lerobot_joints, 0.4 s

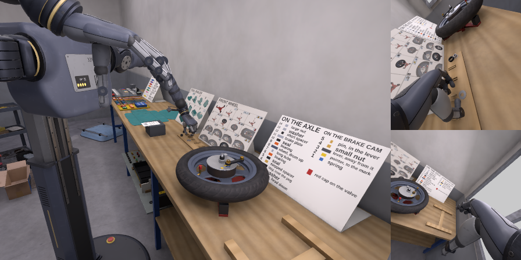R joints 86 79 -62 126 91 -59 15, 469 -240 459, 21 15 -97, 79 55 26, 96, tips 15 -11 124, 21 103 125, 4 105 126, -13 105 122, -28 103 103. L joints -23 92 -48 73 22 41 43, 266 602 38, 3 -2 -100, -85 53 -4, 18, tips 17 -24 106, 17 -70 107, 6 -44 74, -10 -40 66, -22 -39 60. Torso joints 808. Base. Camera 694 -568 523, -29 89 -34, 95 32 2
{"right_j1.pos": 86.3, "right_j2.pos": 79.3, "right_j3.pos": -62.4, "right_j4.pos": 126.0, "right_j5.pos": 91.2, "right_j6.pos": -59.2, "right_j7.pos": 15.3, "right_grip.pos": 100, "right_thumb_x.pos": 15.2, "right_thumb_y.pos": -10.6, "right_thumb_z.pos": 123.6, "right_index_x.pos": 20.9, "right_index_y.pos": 103.0, "right_index_z.pos": 125.1, "right_middle_x.pos": 3.7, "right_middle_y.pos": 104.8, "right_middle_z.pos": 125.6, "right_ring_x.pos": -12.8, "right_ring_y.pos": 105.0, "right_ring_z.pos": 121.7, "right_little_x.pos": -27.6, "right_little_y.pos": 103.1, "right_little_z.pos": 102.9, "left_j1.pos": -22.7, "left_j2.pos": 91.8, "left_j3.pos": -47.6, "left_j4.pos": 72.5, "left_j5.pos": 22.0, "left_j6.pos": 40.9, "left_j7.pos": 43.1, "left_grip.pos": 19, "left_thumb_x.pos": 17.2, "left_thumb_y.pos": -23.8, "left_thumb_z.pos": 106.1, "left_index_x.pos": 17.0, "left_index_y.pos": -70.4, "left_index_z.pos": 107.4, "left_middle_x.pos": 5.9, "left_middle_y.pos": -43.6, "left_middle_z.pos": 74.3, "left_ring_x.pos": -9.8, "left_ring_y.pos": -40.4, "left_ring_z.pos": 65.8, "left_little_x.pos": -21.7, "left_little_y.pos": -38.9, "left_little_z.pos": 59.9, "t1.pos": 807.8, "forward.pos": 0.0, "left.pos": 0.0, "turn_left.pos": 0.0}

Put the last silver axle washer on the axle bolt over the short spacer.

{"right_j1.pos": 86.3, "right_j2.pos": 79.3, "right_j3.pos": -62.4, "right_j4.pos": 126.1, "right_j5.pos": 91.1, "right_j6.pos": -59.2, "right_j7.pos": 15.4, "right_grip.pos": 100, "right_thumb_x.pos": 15.2, "right_thumb_y.pos": -10.9, "right_thumb_z.pos": 123.2, "right_index_x.pos": 20.9, "right_index_y.pos": 104.5, "right_index_z.pos": 125.0, "right_middle_x.pos": 4.5, "right_middle_y.pos": 104.8, "right_middle_z.pos": 125.6, "right_ring_x.pos": -12.8, "right_ring_y.pos": 105.8, "right_ring_z.pos": 121.7, "right_little_x.pos": -27.4, "right_little_y.pos": 102.8, "right_little_z.pos": 103.1, "left_j1.pos": -22.8, "left_j2.pos": 91.0, "left_j3.pos": -47.6, "left_j4.pos": 71.5, "left_j5.pos": 21.3, "left_j6.pos": 41.1, "left_j7.pos": 43.1, "left_grip.pos": 19, "left_thumb_x.pos": 16.7, "left_thumb_y.pos": -23.8, "left_thumb_z.pos": 106.1, "left_index_x.pos": 16.9, "left_index_y.pos": -70.4, "left_index_z.pos": 107.5, "left_middle_x.pos": 5.7, "left_middle_y.pos": -43.7, "left_middle_z.pos": 73.8, "left_ring_x.pos": -10.5, "left_ring_y.pos": -40.4, "left_ring_z.pos": 65.9, "left_little_x.pos": -21.5, "left_little_y.pos": -39.3, "left_little_z.pos": 59.7, "t1.pos": 807.8, "forward.pos": 0.0, "left.pos": 0.1, "turn_left.pos": 0.0}
